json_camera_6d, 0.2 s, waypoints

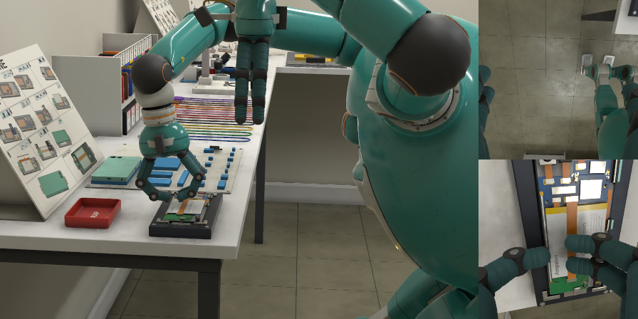R -117 75 1451, 16 95 25, 98 -13 -11, 12, tips 0 -16 130, 12 14 131, -12 14 130. L 20 -80 1106, -2 96 26, 9 -26 96, 126, tips 0 75 145, 12 -74 147, -12 -74 147. Base. Camera 1251, 2 -96 -26
{"right": {"position": [-0.117, 0.075, 1.451], "rotation": [0.072, -0.267, 0.961, 0.985, -0.133, -0.111], "gripper": 0.012, "thumb": [0.000, -0.016, 0.130], "index": [0.012, 0.014, 0.131], "middle": [-0.012, 0.014, 0.130]}, "left": {"position": [0.020, -0.080, 1.106], "rotation": [-0.996, -0.044, 0.079, 0.088, -0.261, 0.961], "gripper": 0.126, "thumb": [0.000, 0.075, 0.145], "index": [0.012, -0.074, 0.147], "middle": [-0.012, -0.074, 0.147]}, "base": [0.000, 0.000, 0.000]}

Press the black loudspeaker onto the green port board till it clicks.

{"right": {"position": [-0.116, 0.074, 1.450], "rotation": [0.072, -0.268, 0.961, 0.985, -0.135, -0.111], "gripper": 0.014, "thumb": [0.000, -0.017, 0.130], "index": [0.012, 0.016, 0.131], "middle": [-0.012, 0.016, 0.130]}, "left": {"position": [0.019, -0.080, 1.106], "rotation": [-0.996, -0.043, 0.079, 0.088, -0.261, 0.961], "gripper": 0.126, "thumb": [0.000, 0.075, 0.145], "index": [0.012, -0.074, 0.147], "middle": [-0.012, -0.074, 0.147]}, "base": [0.000, 0.000, 0.000]}
